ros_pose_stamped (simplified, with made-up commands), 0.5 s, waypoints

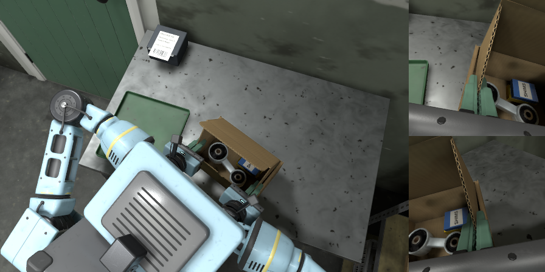R 517 -137 127, 86 -8 -50, -11 -99 -2, 2. L 536 79 128, 87 -4 -50, -4 -100 3, 2. Base. Camera 209 -174 1161, 31 23 -92, 57 -82 -1
right_pose: {position: {x: 0.5167, y: -0.1370, z: 0.1273}, orientation: {x: 0.864, y: -0.054, z: 0.500, w: 0.017}}
right_gripper: {position: 0.0023}
left_pose: {position: {x: 0.5359, y: 0.0794, z: 0.1284}, orientation: {x: 0.865, y: -0.009, z: 0.501, w: 0.020}}
left_gripper: {position: 0.0023}
base: {forward: 0.0000, left: 0.0000, turn_left: 0.000}

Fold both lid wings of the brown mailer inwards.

right_pose: {position: {x: 0.5163, y: -0.1370, z: 0.1268}, orientation: {x: 0.865, y: -0.054, z: 0.498, w: 0.017}}
right_gripper: {position: 0.0143}
left_pose: {position: {x: 0.5359, y: 0.0793, z: 0.1277}, orientation: {x: 0.868, y: -0.010, z: 0.496, w: 0.017}}
left_gripper: {position: 0.0044}
base: {forward: 0.0006, left: 0.0000, turn_left: 0.000}
